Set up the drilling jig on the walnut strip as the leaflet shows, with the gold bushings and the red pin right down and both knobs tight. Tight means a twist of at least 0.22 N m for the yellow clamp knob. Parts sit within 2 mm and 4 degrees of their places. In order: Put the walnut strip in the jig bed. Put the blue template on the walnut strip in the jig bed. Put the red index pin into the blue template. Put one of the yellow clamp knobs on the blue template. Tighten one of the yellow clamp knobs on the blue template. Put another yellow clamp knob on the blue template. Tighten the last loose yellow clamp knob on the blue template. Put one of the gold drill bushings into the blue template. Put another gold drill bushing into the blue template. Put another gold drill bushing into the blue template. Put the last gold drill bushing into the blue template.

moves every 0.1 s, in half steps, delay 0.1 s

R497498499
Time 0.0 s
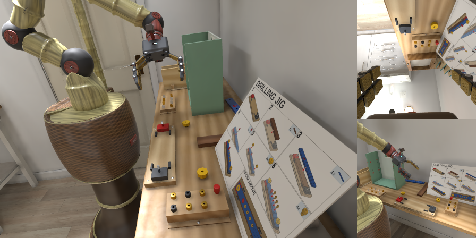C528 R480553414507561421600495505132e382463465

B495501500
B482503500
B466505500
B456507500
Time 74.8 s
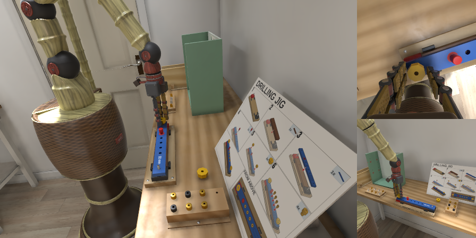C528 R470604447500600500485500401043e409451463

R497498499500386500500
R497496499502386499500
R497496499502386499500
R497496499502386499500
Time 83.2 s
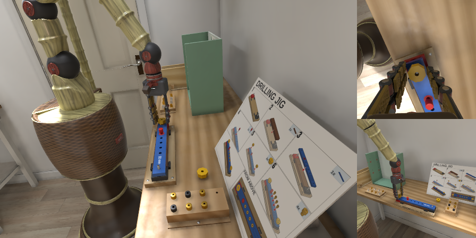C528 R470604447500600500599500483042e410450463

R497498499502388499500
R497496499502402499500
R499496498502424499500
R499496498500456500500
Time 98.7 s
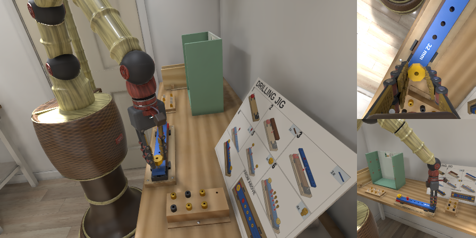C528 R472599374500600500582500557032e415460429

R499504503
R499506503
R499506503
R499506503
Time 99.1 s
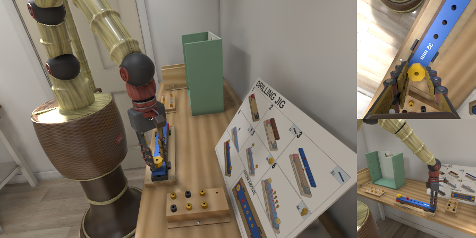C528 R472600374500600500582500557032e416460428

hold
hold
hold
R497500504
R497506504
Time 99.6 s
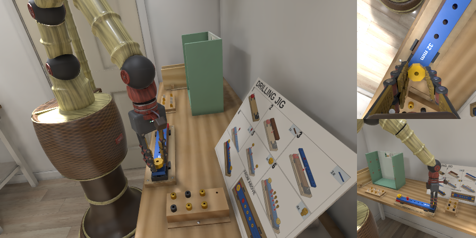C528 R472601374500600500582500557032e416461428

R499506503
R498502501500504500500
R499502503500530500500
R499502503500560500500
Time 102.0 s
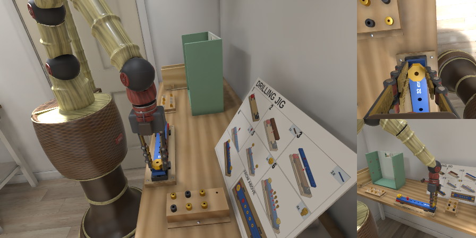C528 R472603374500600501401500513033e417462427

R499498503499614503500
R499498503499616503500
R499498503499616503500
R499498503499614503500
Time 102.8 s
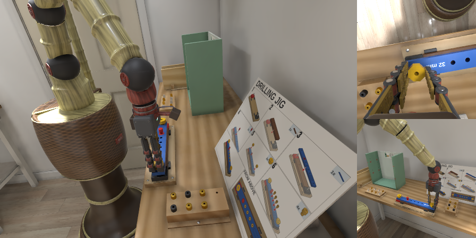C528 R472603374500600500521500598033e417461427

R499496503500546500500
hold
hold
R499496503500500500510
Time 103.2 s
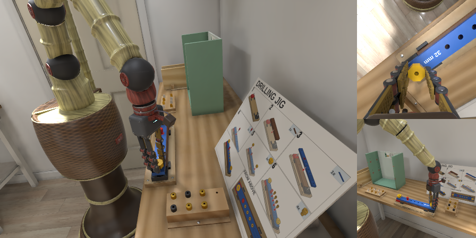C528 R472603374501600500555499584033e416461427

hold
hold
hold
hold
hold
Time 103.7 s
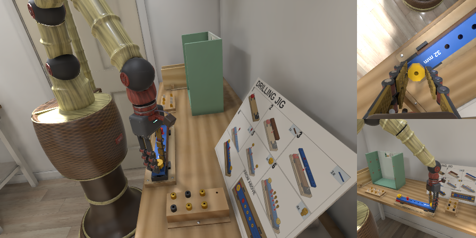C528 R472603374501600500555499584043e416461427

R498498501500496500500
R498498501500470500500
R499496503500440500500
R499496503500414500500
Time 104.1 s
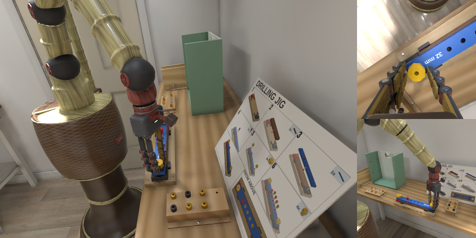C528 R472603374500600500542499591043e417462427

R497496504500396500500
R497496504502388499500
R499496503501386497500
R498496501501386497500
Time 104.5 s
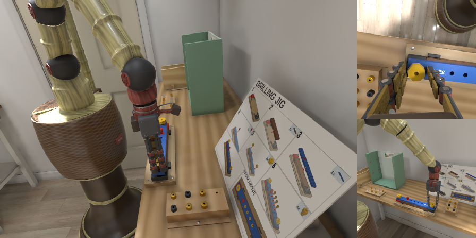C528 R472603374500600500459500591043e417462427

R496496502500386500500
R499496503500388500500
R499498503502388499500
R499498503502386499500
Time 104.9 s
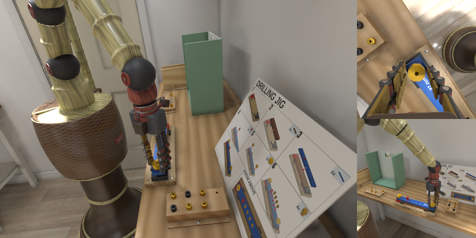C528 R472603374500600500409500542043e417462427

R498496501502386499500
R499496503501386497500
R499496503499386498500
R497496504499386498500
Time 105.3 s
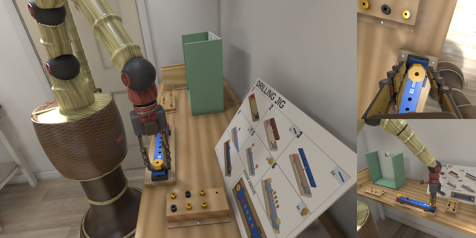C528 R472603374500600501408500461043e417462427

R497496504500386500500
R498496501502386499500
R498496501502386499500
R499496503500386500500
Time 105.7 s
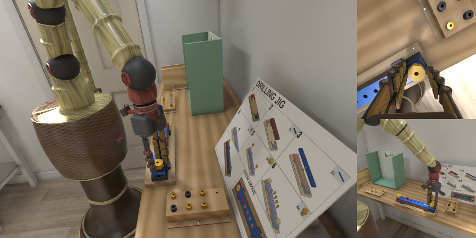C528 R472603374500600500476500403043e417462427

R499498503500386500500
R499496503501386497500
R499496503501388497500
R499496503499388498500
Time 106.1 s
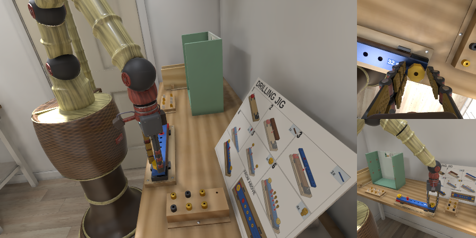C528 R472603374500600500547500412043e417462427

R499496503500386500500
R499496503500386500500
R499496503502388499500
R497498504502402499500
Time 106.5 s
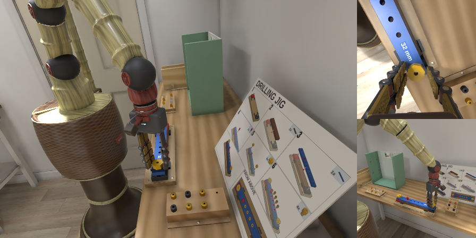C528 R472603374500600500597500474043e417461427

R498496501499422498500
R498496501499456498500
hold
R499496503500498500500
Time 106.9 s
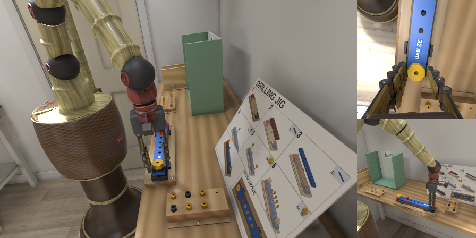C528 R472603374500600500598500520043e417461427

R499496503500500500480
hold
hold
hold
hold
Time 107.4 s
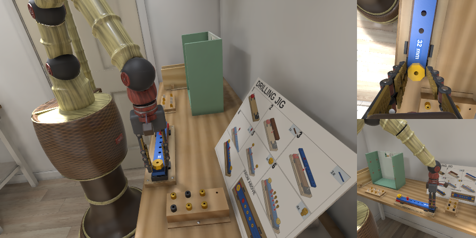C528 R472603374500600500598500521038e417461427

hold
hold
hold
R499498503500506500500
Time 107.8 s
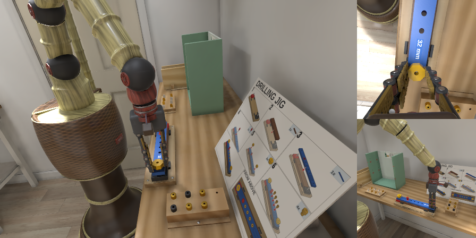C528 R472603374500600500598500521033e417461427

R499498503500530500500
R499498503500558500500
R499498503498586501500
R499498503498604501500
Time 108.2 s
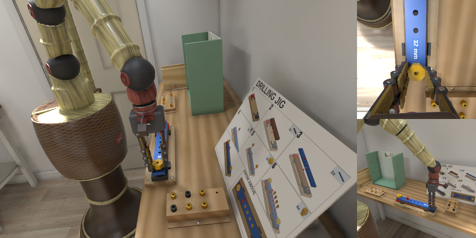C528 R472603374500600500600500500032e417461427

R499498503498612501500
R499498503499614503500
R499498503499614503500
R499498503499614503500
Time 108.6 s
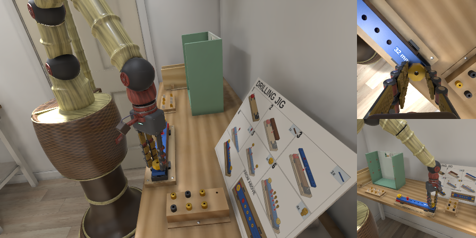C528 R472603374500600500571500429033e417461427

R501498502498614501500
R501498502498614501500
R501498502500614500500
R501498502498614501500
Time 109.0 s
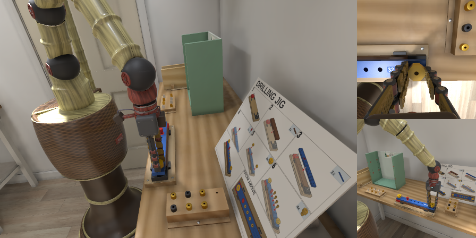C528 R472603374500600500496500400033e417462427

R501498502498616501500
R500498500498616501500
R500498500498614501500
R500498500498614501500
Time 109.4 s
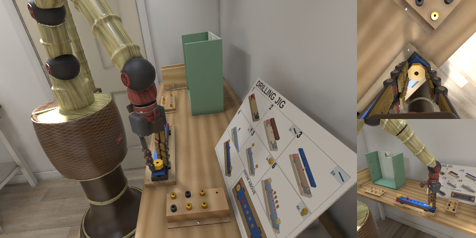C528 R472603374500600501423500436032e417462427

R500498500499614503500
R500498500499614503500
R498498501497614504500
R498498501497614504500
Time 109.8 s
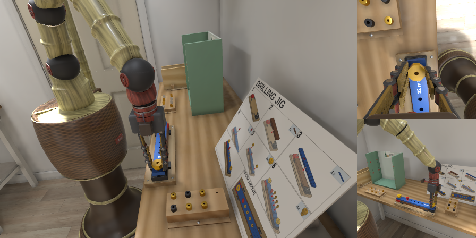C528 R472603374501600501403500523033e417462427

R498498501499614503500
R498498501499614503500
R498498501499614503500
R498498501499614503500
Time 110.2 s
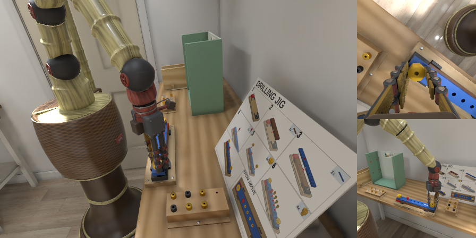C528 R472603374501600500443500582032e417462427

R498498501499614503500
R498498501499612503500
R499498503499598503500
R499498503498578501510
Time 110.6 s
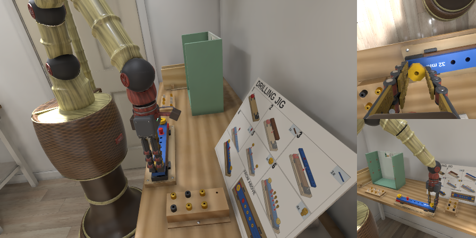C528 R472603374501600500521500598033e417462427

R499498503500546500500
hold
hold
hold
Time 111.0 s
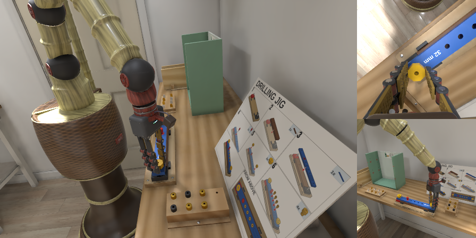C528 R472603374501600501555499583037e417462427

hold
hold
hold
R498496501500470500500
R498496501500438500500
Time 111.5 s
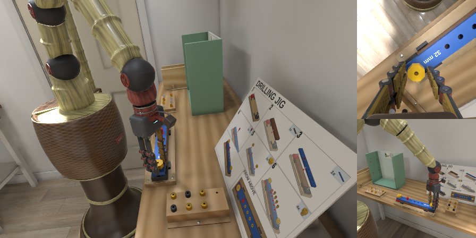C528 R472603374501600500555499584043e417462427

R499496503500412500500
R497496504500396500500
R497496504501388497500
R497496504501386497500
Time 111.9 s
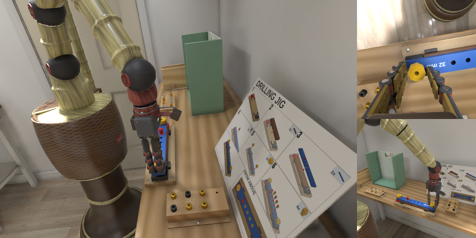C528 R472603374500600500499500600043e417462427

R499496503502386499500
R499496503500386500500
R499498503500386500500
R497498504502386499500
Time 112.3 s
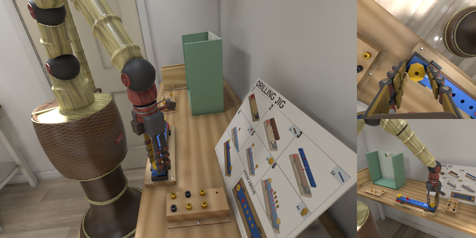C528 R472603374500600501426500567043e417462427

R498496501502388499500
R498496501501388497500
R499496503501386497500
R497496504500386500500
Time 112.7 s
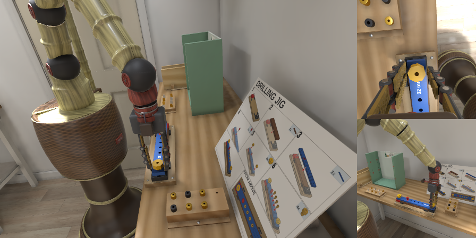C528 R472603374500600501400500491043e417462427

R499496503500386500500
R499496503502386499500
R498496501501386497500
R498496501499386498500
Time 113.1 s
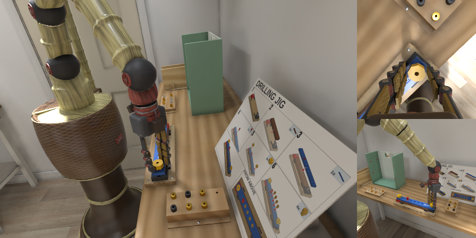C528 R472603374499600500439500421043e417462427

R499498503500386500500
R499496503500386500500
R499496503502386499500
R499496503502386499500
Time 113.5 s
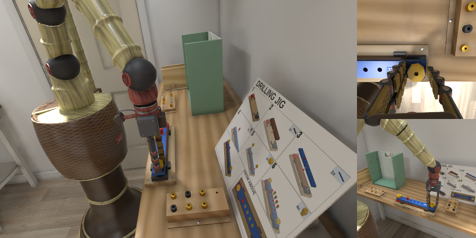C528 R472603374499600500518500402043e417462427

R499496503501386497500
R499496503501388497500
R496496502499388498500
R498496501499388498500
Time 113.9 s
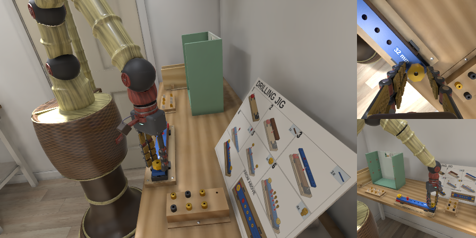C528 R472603374500600500584500446043e417462427

R499496503500402500500
R499496503500422500500
R499498503500456500500
R499498503500484500500
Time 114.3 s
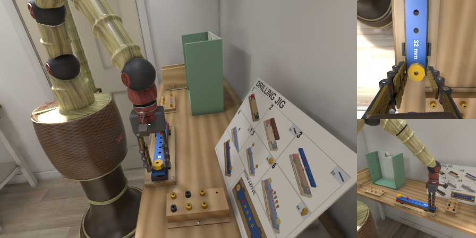C528 R472603374500600500599500514043e417461427

R499496503
R499496503500500500480
hold
hold
hold
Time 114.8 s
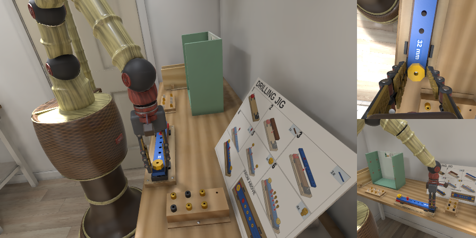C528 R472603374500600500598500521043e417462427

hold
hold
hold
R499496503
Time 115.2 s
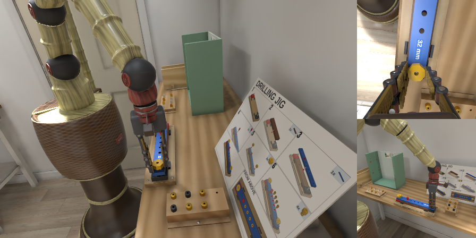C528 R472603374500600500598500521033e417462427

hold
hold
R499496503499506498500
R499496503499530498500
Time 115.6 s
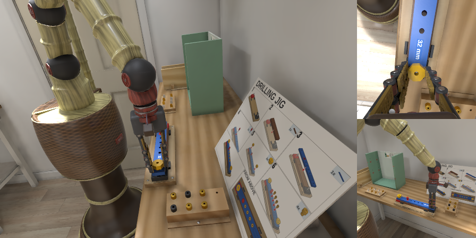C528 R472603374500600500598500521033e417462427

R499496503500560500500
R499496503500586500500
R499496503498604501500
R499496503498612501500
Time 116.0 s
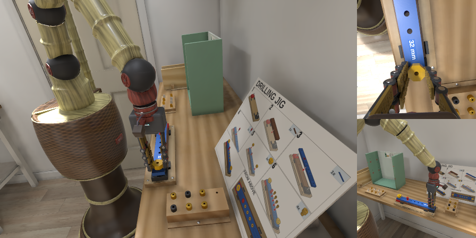C528 R472603374500600500596500473033e417462427

R499496503498614501500
R499496503498614501500
R499496503498614501500
R499496503499614503500
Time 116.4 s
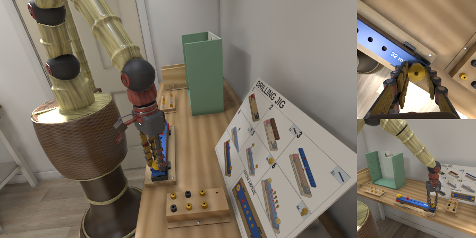C528 R472603374500600500555500416033e417462427

R501496502499614503500
R501496502498614501500
R499496503498616501500
R499496503498616501500
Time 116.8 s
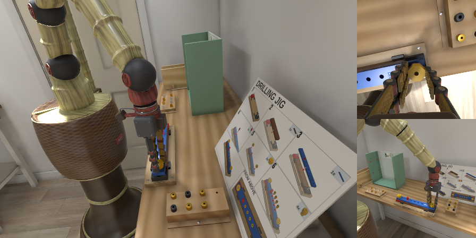C528 R472603374499600500476500403033e417462427

R498496501498614501500
R498496501498614501500
R498496501497614504500
R498496501497614504500
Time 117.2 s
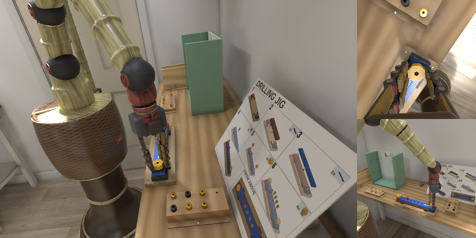C528 R472603374501600501412501453033e417462427

R499496503497614504500
R498496501499614503500
R498496501499614503500
R498496501499614503500
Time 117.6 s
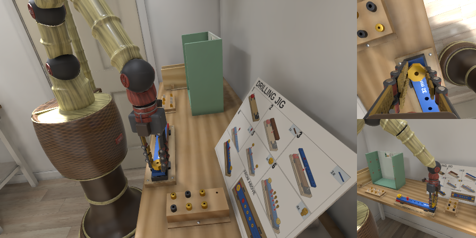C528 R472603374501600500406501533033e417462427

R498496501499614503500
R498496501499616503500
R498496501501616502500
R498496501501614502500
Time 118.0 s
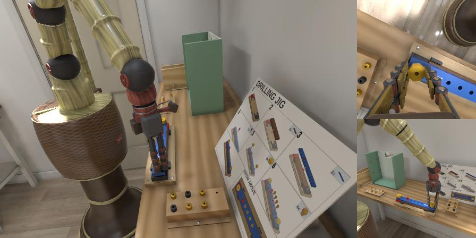C528 R472604374501600500461500592033e417462427

R499496503501610502500
R499496503501598502500
R499496503501578502510
R499496503501546502500
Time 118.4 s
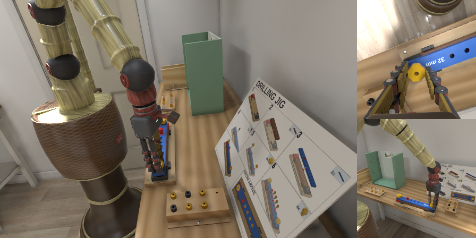C528 R472604374501600500537500593033e417462427

hold
hold
hold
hold
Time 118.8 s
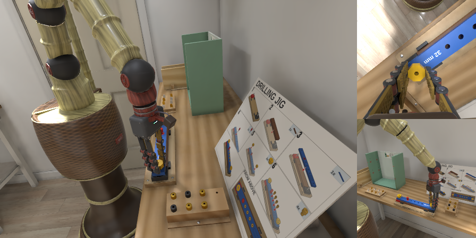C528 R472603374501600500555499584035e417462427

hold
hold
R496496502500472500500
R498496501500440500500
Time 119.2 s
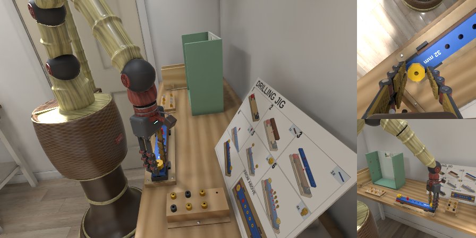C528 R472603374500600500555499584043e417462427

R499496503499412498500
R499498503501394497500
R497498504502388499500
R499496503500386500500
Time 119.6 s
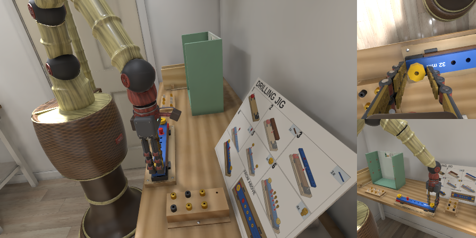C528 R472604374501600500499500600043e417462427

R499496503500386500500
R497496504502386499500
R497496504502386499500
R498496501501386497500
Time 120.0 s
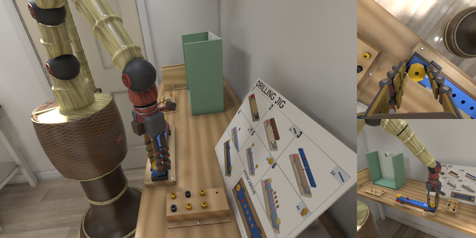C528 R472604374500600501426499567043e417462427

R499496503501386497500
R499496503500386500500
R499496503500386500500
R499498503502388499500
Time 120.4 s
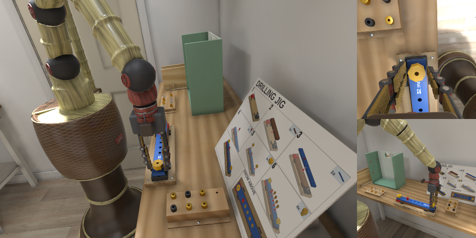C528 R472603374500600500400500491043e417462427

R496498502502388499500
R496496502501386497500
R499496503499386498500
R499496503500386500500
